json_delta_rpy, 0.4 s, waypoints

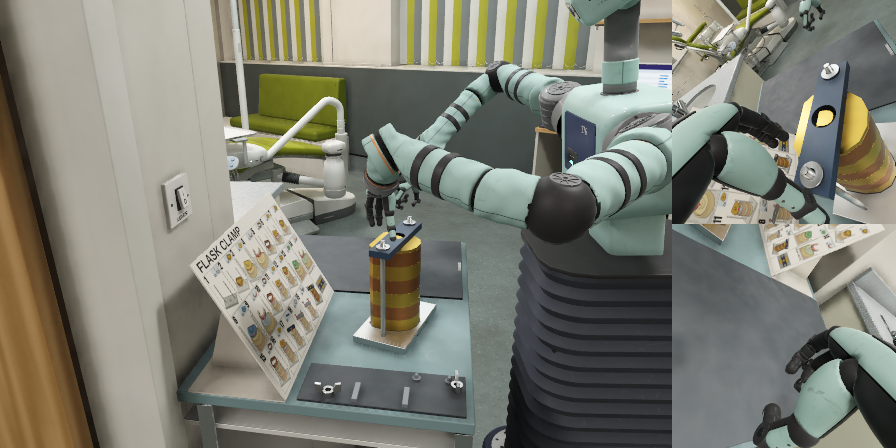R 440 -360 880, 0 0 -100, 77 64 0, 21, tips 13 16 91, 14 63 91, 6 36 63. L 506 174 1025, -9 -4 -99, -37 93 -1, 73, tips 13 5 104, 18 -79 106, 3 -82 105. Base. Camera 500 1138 1396, 10 -93 -35, -100 -9 -4

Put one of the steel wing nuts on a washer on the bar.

{"right": {"position": {"x": -0.1, "y": 0.2, "z": 0.1}, "grip": 0.27, "thumb": {"thumb_x": 0.1, "thumb_y": -0.6, "thumb_z": -0.9}, "index": {"index_x": -0.1, "index_y": -0.1, "index_z": 0.1}, "middle": {"middle_x": 0.0, "middle_y": 0.0, "middle_z": 0.1}}, "left": {"position": {"x": -24.2, "y": 28.3, "z": 2.4}, "rotation": {"roll": 0.3, "pitch": -0.4, "yaw": -14.1}, "grip": 0.57, "thumb": {"thumb_x": 0.0, "thumb_y": -10.1, "thumb_z": 0.2}, "index": {"index_x": 0.0, "index_y": 16.1, "index_z": -0.9}, "middle": {"middle_x": 0.0, "middle_y": 19.0, "middle_z": 0.0}}, "base": {"forward": 0.1, "left": -0.2, "turn_left": 0.0}}
